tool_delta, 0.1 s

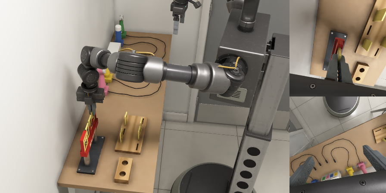R 180 824 1520, 0 100 0, -33 0 -95, 110. L -212 1039 1132, 0 100 0, 99 0 -11, 4. Base. Camera 1239, 1 64 77, 100 -2 0

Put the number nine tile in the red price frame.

R500500500 L500500507500499500496 B500500500
